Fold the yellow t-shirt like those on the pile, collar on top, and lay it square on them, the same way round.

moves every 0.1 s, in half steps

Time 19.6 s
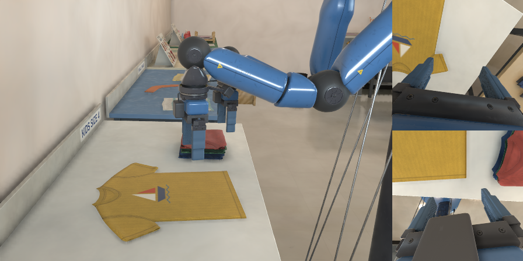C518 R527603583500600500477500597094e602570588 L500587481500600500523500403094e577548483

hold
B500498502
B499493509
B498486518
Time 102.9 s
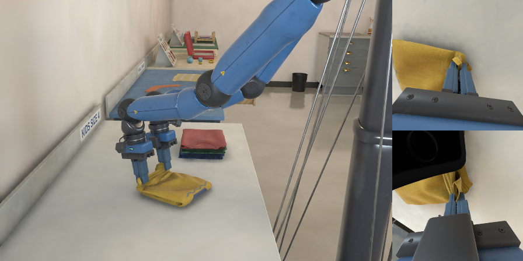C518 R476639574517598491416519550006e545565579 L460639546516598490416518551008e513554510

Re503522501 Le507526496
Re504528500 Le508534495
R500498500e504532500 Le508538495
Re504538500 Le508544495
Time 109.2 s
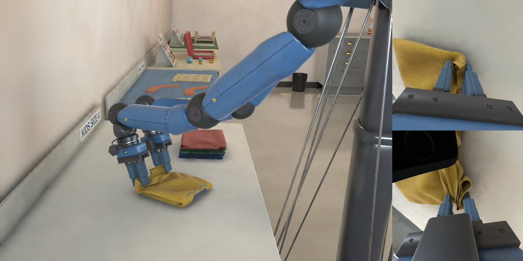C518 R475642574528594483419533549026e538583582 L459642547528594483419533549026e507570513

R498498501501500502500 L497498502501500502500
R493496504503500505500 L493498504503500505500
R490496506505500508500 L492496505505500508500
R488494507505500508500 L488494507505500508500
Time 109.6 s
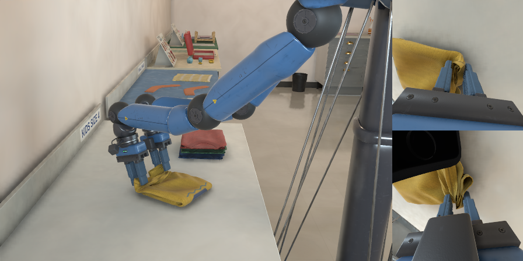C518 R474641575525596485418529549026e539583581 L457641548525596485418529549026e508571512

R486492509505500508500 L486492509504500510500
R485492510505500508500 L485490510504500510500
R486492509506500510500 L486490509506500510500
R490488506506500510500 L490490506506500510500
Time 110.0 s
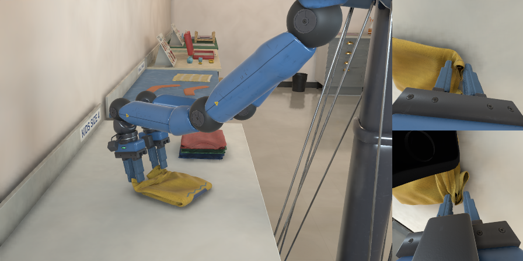C518 R470639577518598489416521550026e540584581 L454639550518598489416521550026e509573512

R493484504506500510503 L493486504506500510503
R495480503506500510500 L493482504506500510500
R495480503506500510504 L495480503506500510504
R495480503506500510500 L495480503506500510500
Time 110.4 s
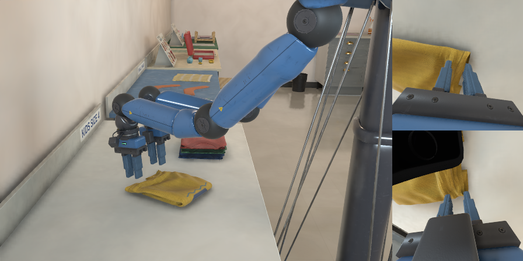C518 R469636578511599493415512551029e542586580 L453636551510599493415512551026e513576510

R497480502506500510503 L497482502506500510506
R505482497505500508500 L503482498505500508500
R514484491505500508500 L515482490505500508500
R525482484505500508500 L528482485505500508500
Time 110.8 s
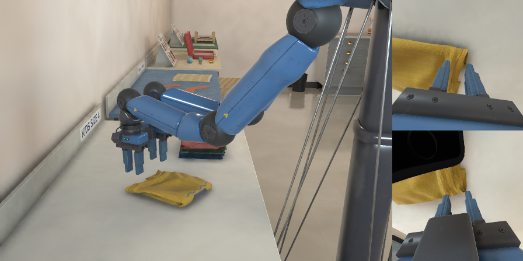C518 R470632577503600498414504552032e546588579 L453632550503600498414504551032e517581506

R537484479504500507504 L537484479504500507504
R542488476504500507500 L541486474504500507500
R542492473504500507500 L542492473504500507500
R544496472503500505500 L544498472503500505500
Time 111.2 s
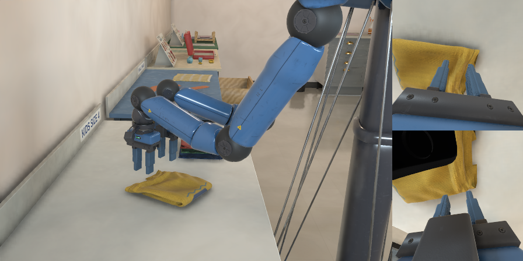C518 R478629572498600501414497552036e556593577 L462629545497600501414497551036e528589500

R544498472502500503504 L544500472502500503504
R546500471502500503500 L546500471501500502500
R547502470502500503500 L547502470501500502500
R552504470 L552502470502500503500
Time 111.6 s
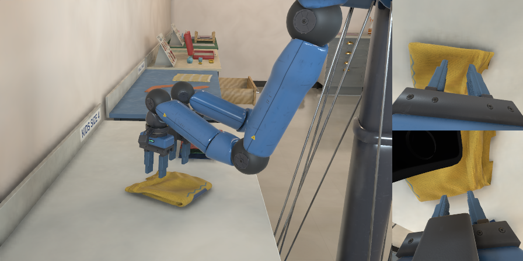C518 R488629566494600503415494552040e567596576 L472629539495600503414494551040e538594493

R555504468501500502504 L555504468502500503504
R558504464502500503500 L558506464
R559506463502500503500 L559508463501500502500
R564510462501500502500 L563510461502500503500
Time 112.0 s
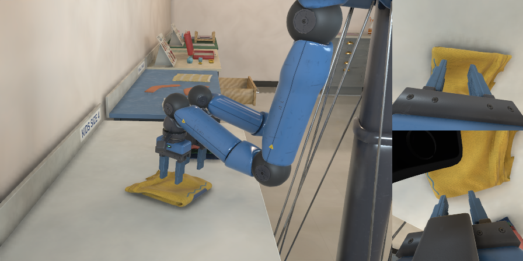C518 R501630559492600505415491551044e578599576 L485630531492600505415491551044e550598484

R560512464501500502500 L560512464
R537508477 L538508478
R512502493500500500503 L512502493500500500500
hold
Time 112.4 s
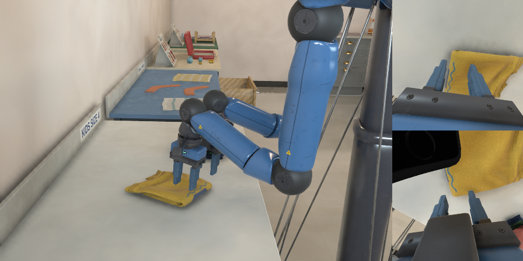C518 R510632554491599505415489551044e586599578 L494632526491599505415489551044e559599478

hold
hold
hold
hold
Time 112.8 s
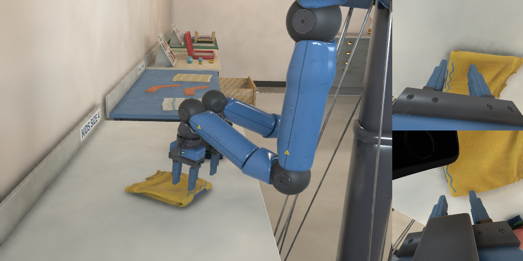C518 R509632554491599505415490552047e585599578 L493632526491599505415490551044e559599478

hold
hold
hold
R500506500499500498494 L500506500499500498497
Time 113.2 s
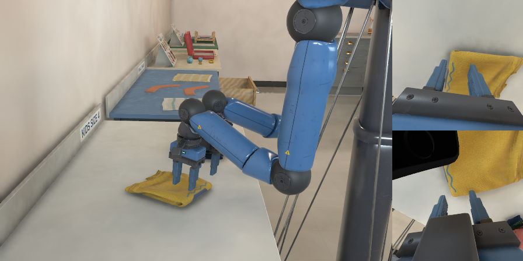C518 R509632554491599505415490552047e585599578 L493632526491599505415490551044e559599478

R501512497497500495500 L500512500497500495500
R499516498496500493500 L501516502496500493500
R500518500495500492500 L501518502495500492500
R500520500494500490500 L501520502494500490500
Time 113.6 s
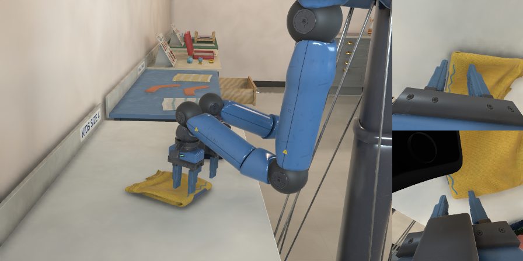C518 R509635553496600502415496552041e584599577 L493635526496600502414495551041e557599480

R500522500494500490500 L501522502494500490500
R500522500494500490500 L499522503494502490500
R500522500494500490500 L500520500494502490500
R500520500495500492500 L500520500495500492500
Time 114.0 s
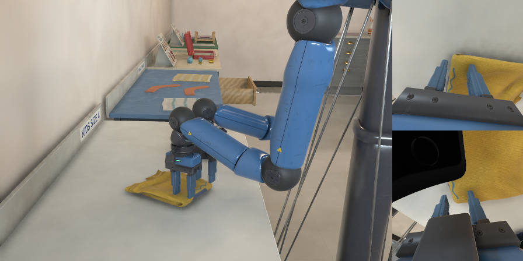C518 R509640553504600497415505552041e582599577 L493640527504600497415505552041e554599482

R500518500495500492500 L501518502495500492500
R500516500495500492500 L501516502495500492500
R500514500496500493500 L501512502496500493500
L500506500
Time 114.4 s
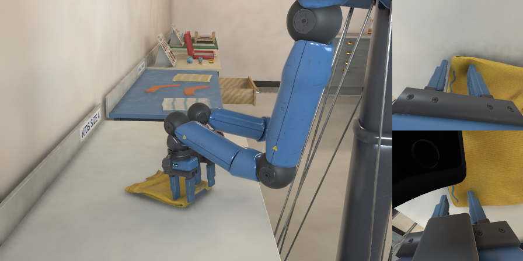C518 R509644553510599494415512551041e580599577 L493644527510599493415512552041e551598484

L500502500
hold
hold
hold
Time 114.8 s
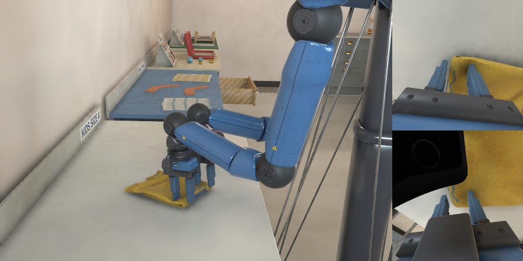C518 R509644553510599494415512551041e580599577 L493644527510599493415512552041e551598484

R500504500 L500504500
L500506500
R500502500
R500502500
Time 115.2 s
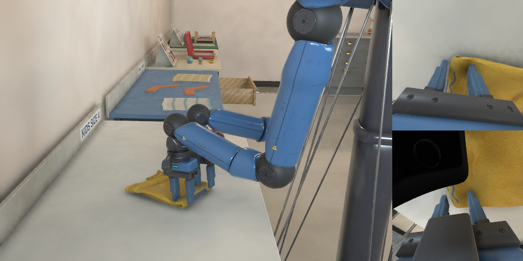C518 R509645554510599494415512551041e580599577 L493645527510599493415512552041e551598484

hold
L502502499
R500502500
L500502500
L500502500
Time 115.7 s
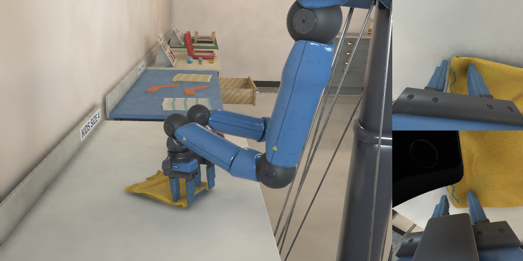C518 R509645554510599494415512551041e580599577 L493645527510599493415512552041e551598484

R501502497 L500502500
L500504500
R500502500
hold
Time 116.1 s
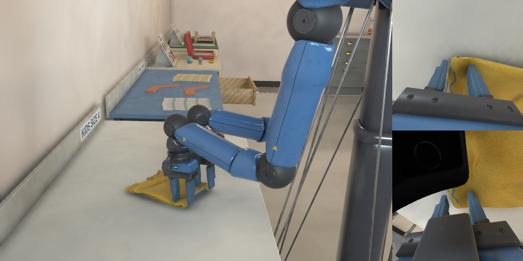C518 R509645553510599494415512551041e580599577 L493645527510599493415512552041e551598484

hold
R500502500
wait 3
R500502500500500500496 L500502500500500500496
L500504500
hold
hold
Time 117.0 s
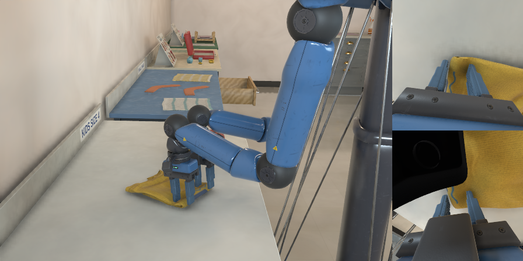C518 R509645553510599494415512551037e580599577 L493645527510599494415511552037e551598484

R500502500499500498496 L502502499499500498493
L500504500
R498502501500500500496 L498504501500500500496
R497504502 L498504501
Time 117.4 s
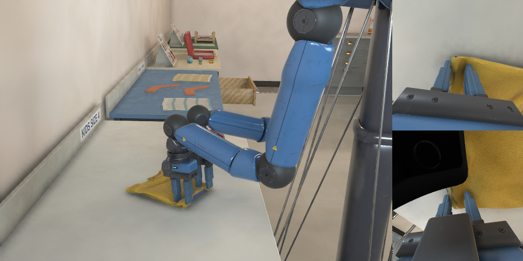C518 R509646554510599493415512551029e580599577 L493646527510599494415511552029e551598484

R497502502500500500496 L498504501499500498496
R497502502 L496502500
R497504502499500498496 L496504500499500498496
R495502503 L497504502
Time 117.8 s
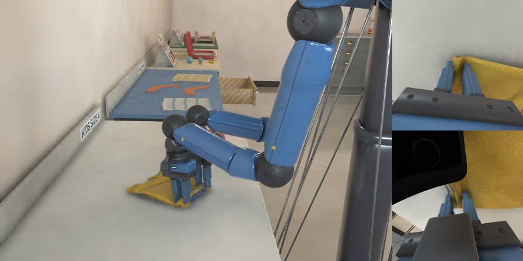C518 R508646554510599493415512551022e579599577 L492646528510599494415512552022e550598485

R497502502502500499497 L497504502500500500497
R497504502 L495504503
R497504502
L497504502
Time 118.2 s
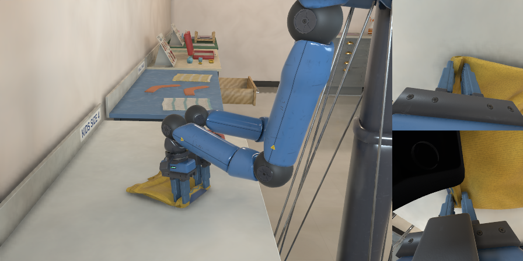C518 R508646554510599494415512551019e578599577 L492646528510599494415512552020e550598485

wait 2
R498504501500500500496 L497504499500500500496
hold
R498502501 L497502502
hold
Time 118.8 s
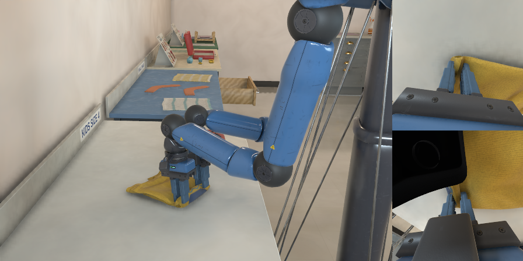C518 R507646555510599494415512551016e578599577 L491646528510599494415512552017e549598485

R498504501500500500492 L497504499498500501491
R497504502500500500492 L497504499498500501492
R498502504 L497504502500500500495
R498502504 L495504503500500500495
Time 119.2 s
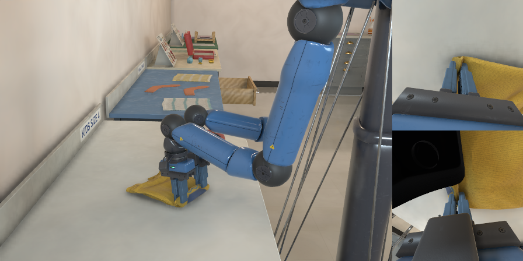C518 R507646555510599493415512551008e578599577 L491646529510599494415512552011e549598486

R497504502 L494504502500500500495
R497504502
hold
L498504501
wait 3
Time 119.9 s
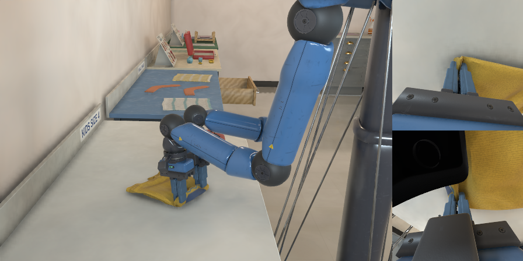C518 R506646555510599493415512551008e578599577 L490646529510599494415512552008e548598486

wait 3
R498496501e498494501 L498498501e500494500
R498484501e498482501 L498484501e500482500
R498470501e500468500 L498470501e500468500
R500458500e500460500 L500458500e500460500
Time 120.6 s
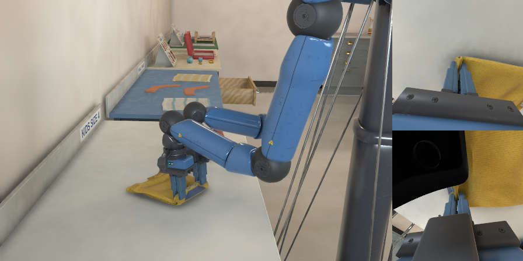C518 R506643555510599493415512551007e578595577 L490643529510599494415512552008e548594486

R500446500e497458499 L502448499e498458501
R502450499e497458499 L502450499e498458501
R500458500e500458500 L500458500e498458501
R500462500e500458500 L500462500e500458500
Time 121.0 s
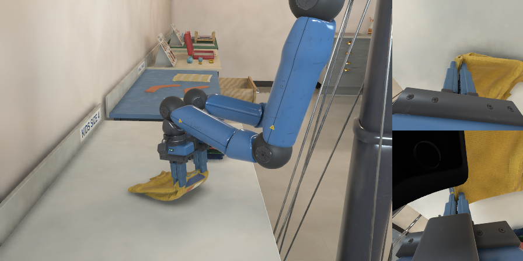C518 R506632555510599494415512551007e577586577 L490632529510599494415512552008e548585486

R500458500e500458500 L500458500e500458500
R500458500e500458500 L500456500e500458500
R500460500e500458500 L500458500e498458501
R501460502e500458500 L500460500e498458501
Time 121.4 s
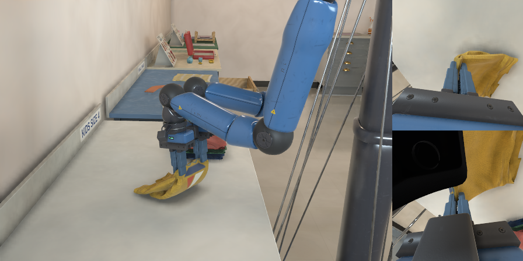C518 R506623555510599494415512551007e577576577 L490622529510599494415512552008e548576486

R500456500e500458500 L500458500e500458500
R500458500e500458500 L500458500e500458500
R500460500e500458500 L500460500e500458500
R500466500e500458500 L500466500e500458500
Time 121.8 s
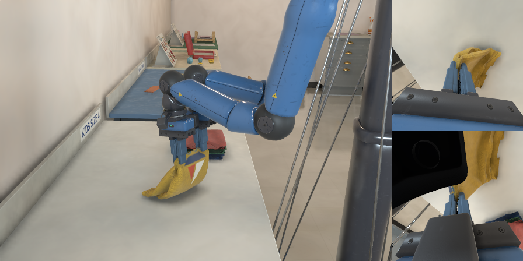C518 R506613555510599494415512551007e577567577 L490613529510599494415512552008e548566486

R502478499e500466500 L502478499e502466499
L502492499
hold
hold
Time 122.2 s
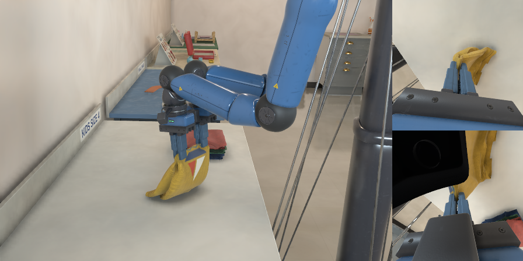C518 R506611555510599494415512551007e578563577 L490611529510599494415512552008e549562486

hold
hold
hold
hold
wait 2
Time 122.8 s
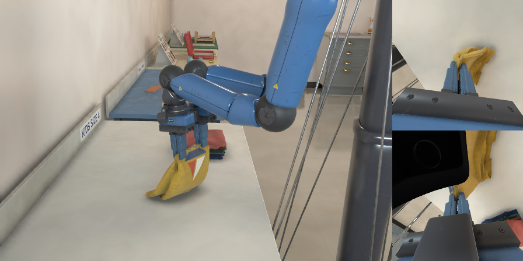C518 R506611555510599494415512551007e578563577 L490611529510599494415512552008e548562486

R498494501501500502500 L498494501501500502500
R497490502502500503500 L498490501502500503500
R498486504503500505500 L498486501503500505500
R498484504503500505500 L497484502503500505500
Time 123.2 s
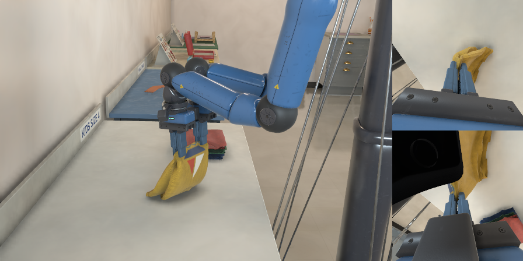C518 R506608556507600495415508552007e578563577 L490608529507600496415508552008e549562485

R495482503504500507500 L495482503504500507500
R493478504505500508500 L493478504505498508500
R492476505505500508500 L492476505505498508500
R492474505507500507500 L490474506505500508500
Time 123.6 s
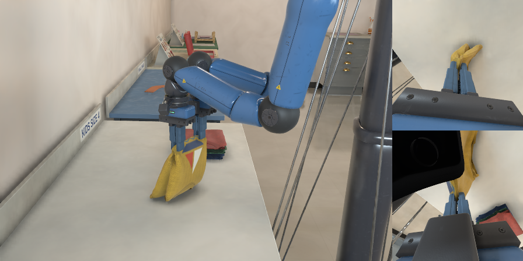C518 R504604557501600499414502552007e579563577 L488604530501600499414501551008e550562485

R490472506507500507500 L490472506505500508500
R488470507506500510500 L488470507506500510500
R486468509506500510500 L488468507506500510500
R486466509507500512500 L488466507506500510500
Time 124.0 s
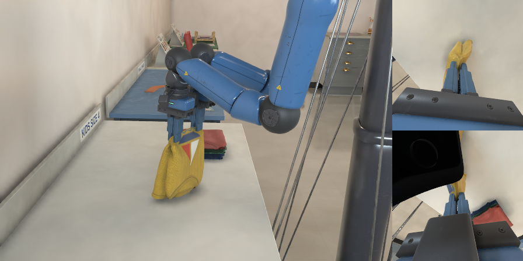C518 R501597558494600504415493552007e578563576 L485597532494600504414493551008e551563484

R485466510509500514500 L485464510507500512500
R485466510509500514500 L483464511509500514500
R483464511507500512500 L483464511507500515500
R481464512507500512500 L483466511507500515500
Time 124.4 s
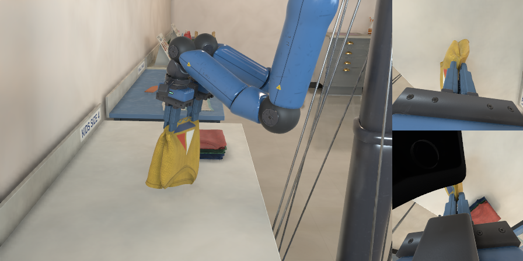C518 R498589561484598510416481551007e578563576 L482589534484598509416481551008e550563485

R481466512507500512500 L481466512507500512500
R483468511507500512500 L480466510507500512500
R483470511506500510500 L482470509506500510500
R485472510505500508500 L485472510505500508500
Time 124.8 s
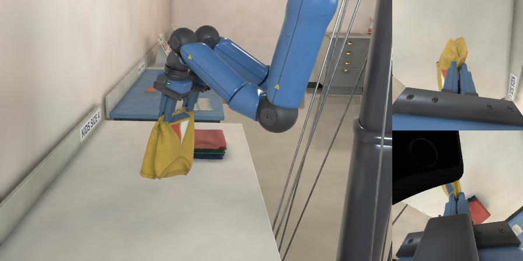C518 R494582563476596515418472550007e576563575 L478582536476596514418472549008e549562485

R488476507504500507500 L486476509505500508500
R490480506504500507500 L490480506504500507500
L495488503
R498496501
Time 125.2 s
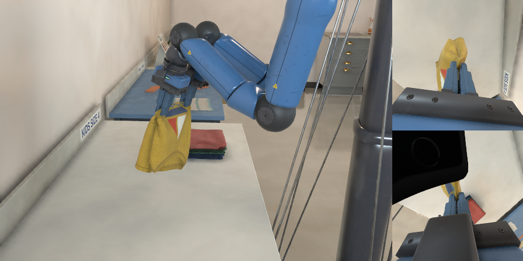C518 R492579564472595517419468549007e575562575 L476579537472595516419468549008e548562486

hold
hold
hold
hold
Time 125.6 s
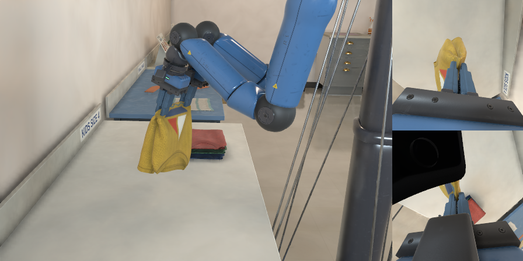C518 R492579564472595517419468549007e575562575 L476579537472595516419468549008e548562486

hold
L502500499
hold
hold
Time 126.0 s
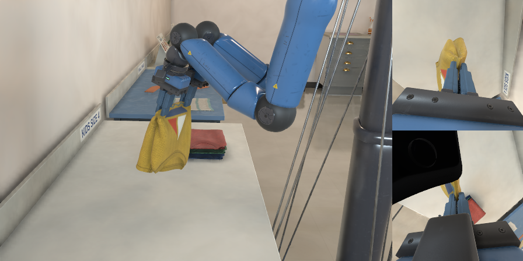C518 R492579564472595517419468549007e575562575 L476579537472595516419468549008e548562486

hold
hold
hold
hold
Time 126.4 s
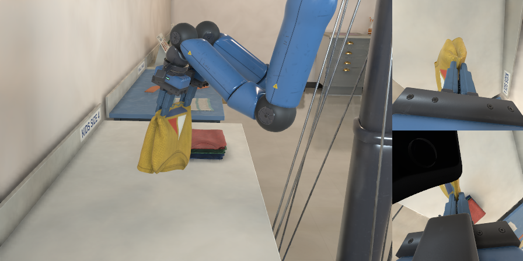C518 R492579564472595517419468549007e575562575 L476579537472595516419468549008e548562486

hold
hold
hold
hold
